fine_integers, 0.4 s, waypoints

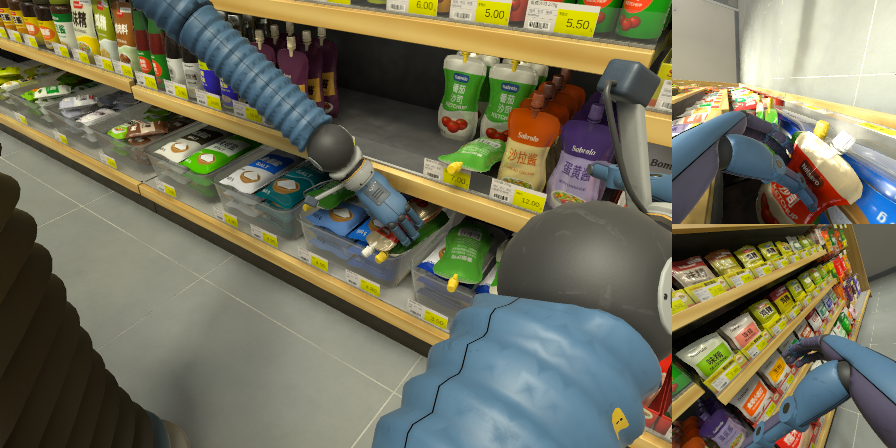R 798 -17 657, 45 86 -26, 89 -46 0, 116, tips 15 -27 139, 23 111 142, 6 111 142, -11 111 137. L 693 453 278, 49 32 -81, -45 89 7, 46, tips 16 8 141, 23 -58 143, 6 -49 143, -11 -45 138. Camera 468 -317 866, 10 81 -58, 99 -13 -2
79764,-1722,65698,-17852,-10793,-13710,11620,1504,-2702,13872,2304,11070,14223,605,11095,14215,-1055,11149,13747,69343,45323,27761,-5636,24810,2799,4627,1563,796,14106,2343,-5754,14343,631,-4908,14345,-1099,-4478,13784

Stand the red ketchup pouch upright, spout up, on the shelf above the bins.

79730,-1711,65721,-17837,-10795,-13725,11620,1502,-2701,13872,2305,11069,14224,606,11094,14215,-1056,11148,13747,69287,45488,27809,-5657,24817,2825,1848,1545,-1172,14547,2126,-4620,13837,534,-4179,13898,-1095,-4647,13706
